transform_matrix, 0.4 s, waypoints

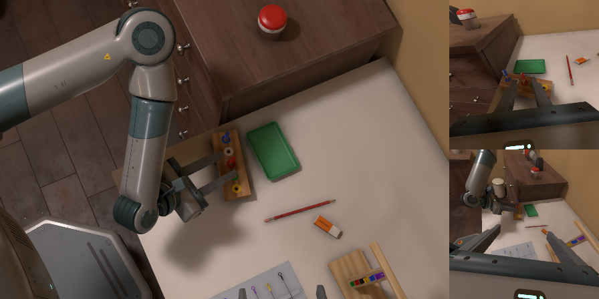R 474 -306 266, 37 66 -65, 87 -49 -1, 128. L 556 -9 57, 86 6 -50, 7 -100 0, 40. Camera 293 -265 1323, 22 22 -95, 84 -53 7
right matrix: 0.323 0.871 0.371 0.474 0.563 -0.492 0.664 -0.306 0.760 -0.006 -0.650 0.266; gripper: 0.128
left matrix: 0.503 0.073 0.861 0.556 0.037 -0.997 0.063 -0.009 0.864 0.001 -0.504 0.057; gripper: 0.040

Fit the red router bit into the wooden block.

right matrix: 0.322 0.871 0.372 0.474 0.564 -0.492 0.663 -0.307 0.760 -0.004 -0.650 0.266
left matrix: 0.501 0.075 0.862 0.521 0.037 -0.997 0.065 -0.011 0.865 -0.001 -0.503 0.113
